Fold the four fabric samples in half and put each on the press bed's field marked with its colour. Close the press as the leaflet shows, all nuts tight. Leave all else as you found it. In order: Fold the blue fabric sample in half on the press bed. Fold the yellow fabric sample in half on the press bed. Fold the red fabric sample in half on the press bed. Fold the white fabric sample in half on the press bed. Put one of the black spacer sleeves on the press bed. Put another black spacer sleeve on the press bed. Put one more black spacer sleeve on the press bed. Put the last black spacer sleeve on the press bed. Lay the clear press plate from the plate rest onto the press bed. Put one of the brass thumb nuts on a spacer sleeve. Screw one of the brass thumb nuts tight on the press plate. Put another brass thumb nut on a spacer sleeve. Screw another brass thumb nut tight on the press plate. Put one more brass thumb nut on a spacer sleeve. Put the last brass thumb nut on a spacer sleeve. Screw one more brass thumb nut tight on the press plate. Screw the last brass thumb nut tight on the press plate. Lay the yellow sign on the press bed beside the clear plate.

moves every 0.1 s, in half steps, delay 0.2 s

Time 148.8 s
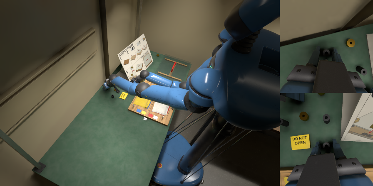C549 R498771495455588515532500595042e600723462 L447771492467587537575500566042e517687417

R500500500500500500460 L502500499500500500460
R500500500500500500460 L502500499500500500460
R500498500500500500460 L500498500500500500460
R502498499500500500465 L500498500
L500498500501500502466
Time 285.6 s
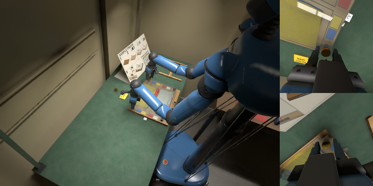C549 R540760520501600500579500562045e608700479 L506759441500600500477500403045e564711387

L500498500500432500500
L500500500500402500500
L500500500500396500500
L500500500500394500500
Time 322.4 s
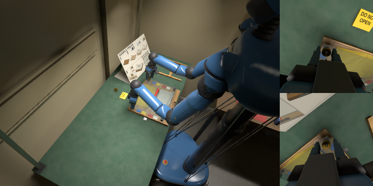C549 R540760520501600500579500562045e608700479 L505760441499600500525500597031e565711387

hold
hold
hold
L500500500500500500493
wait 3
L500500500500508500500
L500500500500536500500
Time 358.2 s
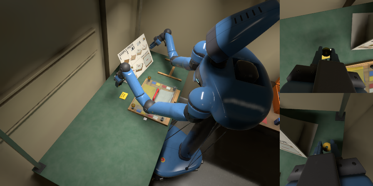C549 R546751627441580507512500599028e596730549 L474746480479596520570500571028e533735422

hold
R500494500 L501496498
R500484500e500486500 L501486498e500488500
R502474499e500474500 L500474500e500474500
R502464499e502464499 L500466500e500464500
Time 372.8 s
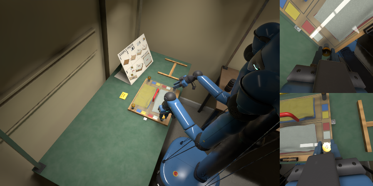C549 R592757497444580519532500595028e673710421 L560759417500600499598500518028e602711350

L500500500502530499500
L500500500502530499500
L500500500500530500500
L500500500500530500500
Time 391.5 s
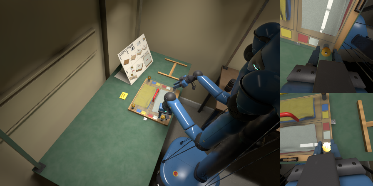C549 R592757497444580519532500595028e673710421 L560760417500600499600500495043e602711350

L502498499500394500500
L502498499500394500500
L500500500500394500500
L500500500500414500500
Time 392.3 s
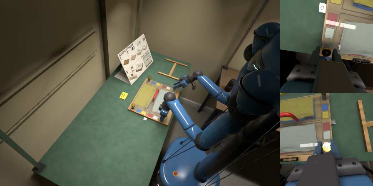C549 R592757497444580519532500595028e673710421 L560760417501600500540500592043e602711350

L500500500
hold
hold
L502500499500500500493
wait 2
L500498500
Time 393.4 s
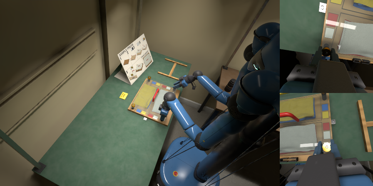C549 R592757497444580519532500595028e673710421 L560760417501600499540500592029e602711350

hold
hold
L500500500500500500493
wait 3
L502500499500516500500
L502500499500546500500
L502500499500570500500
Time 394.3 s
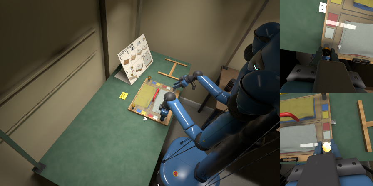C549 R592757497444580519532500595028e673710421 L560760417501600499541500591027e602711350

L500500500500578500500
L500500500500578500500
L500500500500576500500
L500500500500576500500
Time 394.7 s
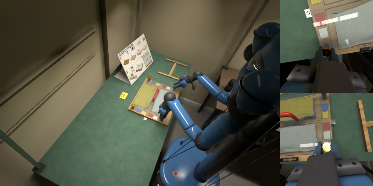C549 R592757497444580519532500595028e673710421 L560760417500600499581500558027e602711350

L500500500500578500500
L502500499500578500500
L502500499499578498500
L502500499499578498500
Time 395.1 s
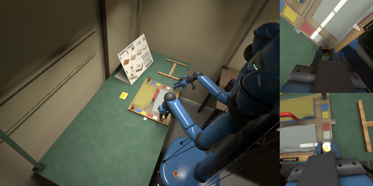C549 R592757497444580519532500595028e673710421 L560760417500600499600500503027e602711350

L502500499502578499500
L502500499502578499500
L499500498499578498500
L499498498499578498500
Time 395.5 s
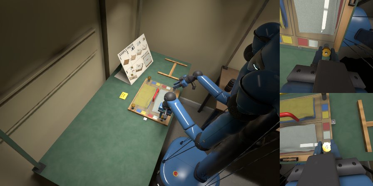C549 R592757497444580519532500595028e673710421 L560760417500600499584500446027e602711350

L499498498500576500500
L500498500500576500500
L500498500500578500500
L502498499500578500500
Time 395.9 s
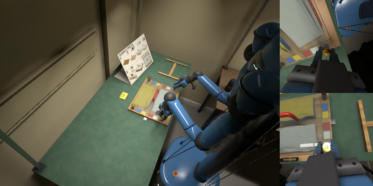C549 R592757497444580519532500595028e673710421 L560760417500600499532499405027e602711350

L502498499500578500500
L502498499500578500500
L500498500500562500500
L500498500500530500500
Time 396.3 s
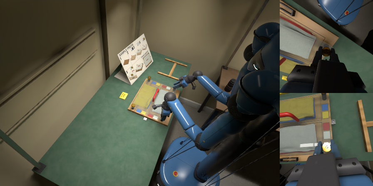C549 R592757497444580519532500595028e673710421 L560760417499600499480499402027e602711350

L500498500500508500500
hold
hold
L500500500500500500516
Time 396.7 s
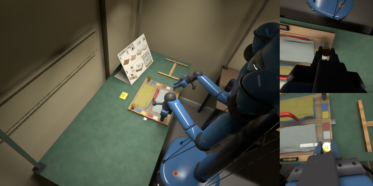C549 R592757497444580519532500595028e673710421 L560760417499600500460499408027e602711350

hold
hold
hold
hold
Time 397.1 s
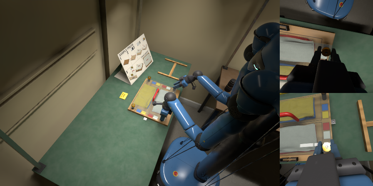C549 R592757497444580519532500595027e673710421 L560760417499600500460499408043e602711350

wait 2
L502498499500480500500
L502498499500436500500
L501500497500404500500
L499500498500396500500
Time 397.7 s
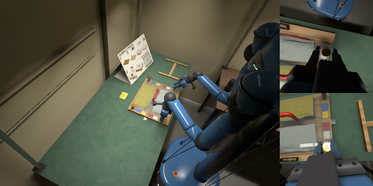C549 R592757497444580519532500595027e673710421 L560760417499600499481499402043e602711350

L500500500500396500500
L500498500498394501500
L500500500498394501500
L500500500500394500500
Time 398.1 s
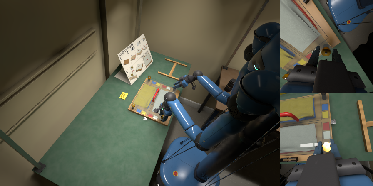C549 R592757497444580519532500595027e673710421 L560760417500600499549499413043e602711350

L502500499500394500500
L502498499500394500500
L502500499500394500500
L502500499498394501500
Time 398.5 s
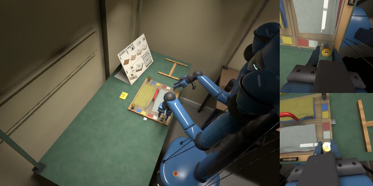C549 R592757497444580519532500595027e673710421 L560760417501600499597499476043e602711350

L501500502498394501500
L501498502501394502500
L500498500501394502500
L499500498500402500500
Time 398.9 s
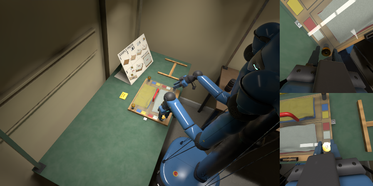C549 R592757497444580519532500595027e673710421 L561760417501600499578500563043e602711350

L499500498500438500500
L502500499
hold
hold
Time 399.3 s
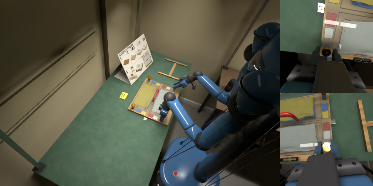C549 R592757497444580519532500595027e673710421 L560760417501600499540500592043e602711350

hold
L500498500500500500493
hold
hold
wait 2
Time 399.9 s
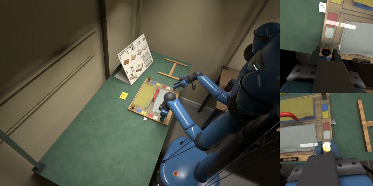C549 R592757497444580519532500595027e673710421 L561760417501600499540500592043e602711350

L500500500500500500493
hold
L502500499500500500493
hold
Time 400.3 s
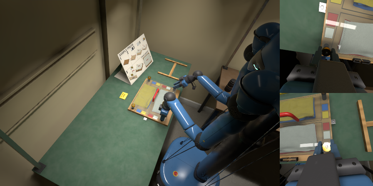C549 R592757497444580519532500595027e673710421 L560760417501600499540500592029e602711350

hold
L502500499
L502500499500500500493
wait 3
L500500500502518499500
L500500500502550499500
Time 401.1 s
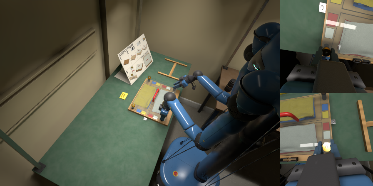C549 R592757497444580519532500595027e673710421 L560760417501600499542500591027e602711350

L502500499500570500500
L502500499500576500500
L500500500500578500500
L500498500500578500500
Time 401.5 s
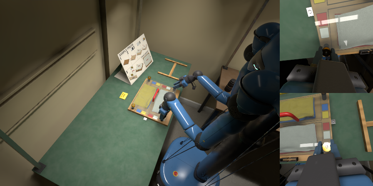C549 R592757497444580519532500595027e673710421 L560760417501600499577500563027e602711350

L499498498499578498500
L499498498499578498500
L500498500500578500500
L500498500500576500500
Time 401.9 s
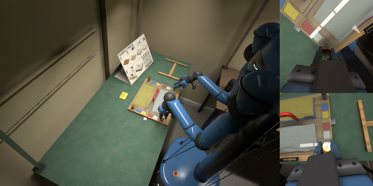C549 R592757497444580519532500595027e673710421 L560760417500600499600500501027e602711350

L500498500500576500500
L500498500500578500500
L500498500502578499500
L500498500502578499500
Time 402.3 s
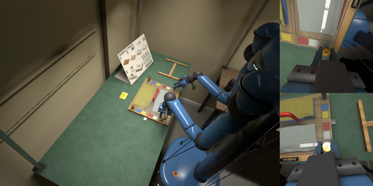C549 R592757497444580519532500595027e673710421 L560760417500600499583500445027e602711350

L500498500500578500500
L500498500500578500500
L500498500500578500500
L500498500500576500500
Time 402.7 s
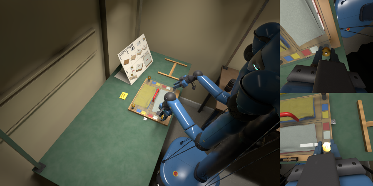C549 R592757497444580519532500595027e673710421 L560760417499600499544500410027e602711350

L500498500500578500500
L500498500500578500500
L500498500500578500500
L500498500500560500500
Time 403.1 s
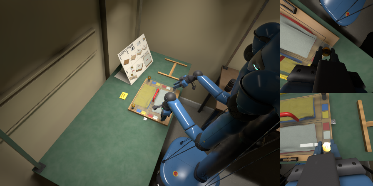C549 R592757497444580519532500595027e673710421 L560760417499600500479499402027e602711350

L500498500500528500500
hold
hold
L500500500500500500516
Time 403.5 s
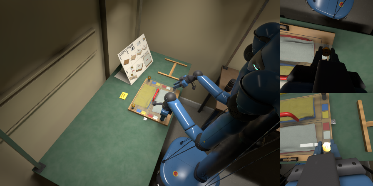C549 R592757497444580519532500595027e673710421 L560760417499600500460499409027e603711349

hold
hold
hold
hold
hold
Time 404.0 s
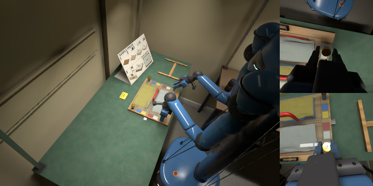C549 R592757497444580519532500595027e673710421 L560760417499600500460499409043e602711350

hold
L502498499500476500500
L502498499500432500500
L501500497500404500500
L499500498500396500500
L500500500498394501500
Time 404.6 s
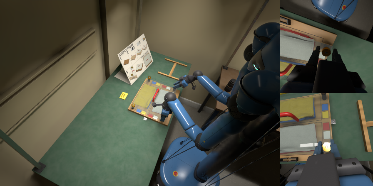C549 R592757497444580519532500595027e673710421 L560760417499600500492500400043e602711350

L500500500498394501500
L500500500500394500500
L500498500501394502500
L502498499500394500500
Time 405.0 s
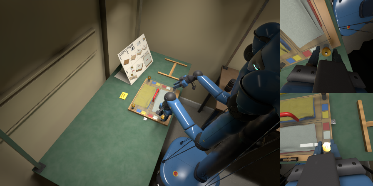C549 R592757497444580519532500595027e673710421 L560760417499600498567499426043e602711350

L502500499500394500500
L502500499500394500500
L502500499500394500500
L500500500500394500500
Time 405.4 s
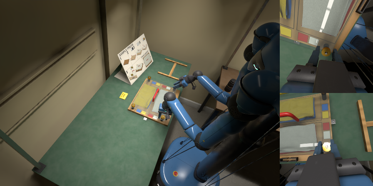C549 R592757497444580519532500595027e673710421 L560760417500600499600500498043e602711350

L500500500500394500500
L500498500500394500500
L502498499500404500500
L502500499500444500500
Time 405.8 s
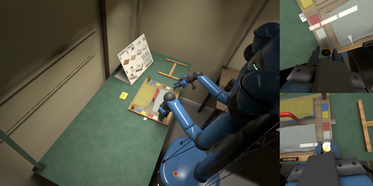C549 R592757497444580519532500595027e673710421 L560760417501600499570500572043e602711350

L500500500500482500500
hold
hold
hold
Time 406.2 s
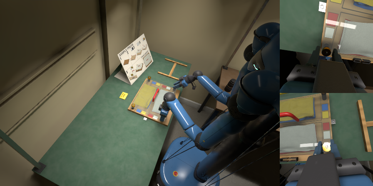C549 R592757497444580519532500595027e673710421 L560760417501600499540500592043e602711350

L500500500500500500493
hold
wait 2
L502498499500500500493
hold
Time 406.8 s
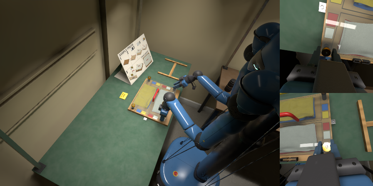C549 R592757497444580519532500595027e673710421 L560760417501600499540500592036e602711350

L500500500500500500493
L500500500
L500500500500500500493
hold
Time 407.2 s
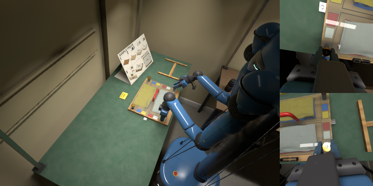C549 R592757497444580519532500595027e673710421 L561760417501600499540500592027e602711350

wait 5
L500500500500508500500
L500500500500538500500
L500500500500566500500
L500500500500576500500
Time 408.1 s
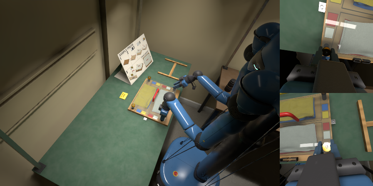C549 R592757497444580519532500595027e673710421 L561760417501600499546500589027e602711350

L500500500500576500500
L500500500500578500500
L500500500500578500500
L500500500500578500500
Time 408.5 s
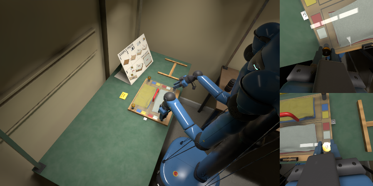C549 R592757497444580519532500595027e673710421 L560760417501600499587500549027e602711350

L500500500500578500500
L500500500500578500500
L500500500500578500500
L500500500499576498500
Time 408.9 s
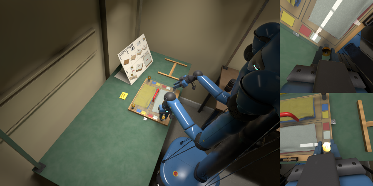C549 R592757497444580519532500595027e673710421 L560760417500600498599500484027e602711350

L500500500499576498500
L502500499500578500500
L502500499502578499500
L500500500501578497500
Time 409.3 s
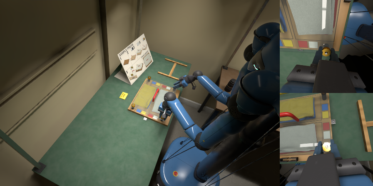C549 R592757497444580519532500595027e673710421 L560760417499600498573500432027e602711350

L500500500500578500500
L500498500500578500500
L500498500500578500500
L500498500500578500500
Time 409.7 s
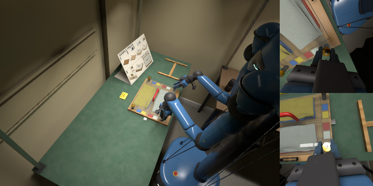C549 R592757497444580519532500595027e673710421 L560760417499600499529499404027e602711350

L500498500500576500500
L502498499500570500500
L502498499500542500500
hold
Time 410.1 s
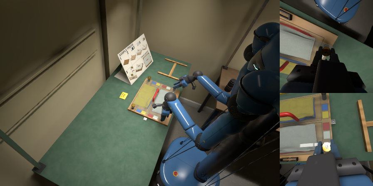C549 R592757497444580519532500595027e673710421 L560760417499600500471499404027e603712349

hold
L502500499500500500516
hold
hold
hold
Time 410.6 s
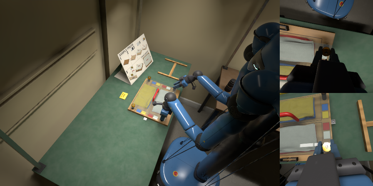C549 R592757497444580519532500595027e673710421 L560760417499600500459499409027e603711349

hold
L500498500
hold
hold
hold
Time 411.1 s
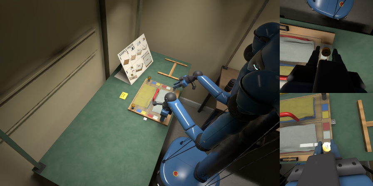C549 R592757497444580519532500595027e673710421 L560760417499600500460499409043e603712349

L500500500500472500500
L500500500500428500500
L499498498500402500500
L499498498500394500500
L500500500498394501500
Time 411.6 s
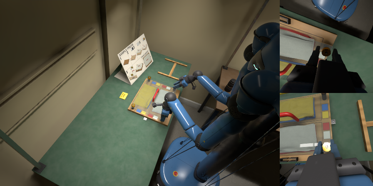C549 R592757497444580519532500595027e673710421 L560760417499600500494499400043e602711350

L502500499498394501500
L502500499501394502500
L502500499501394502500
L502500499500394500500
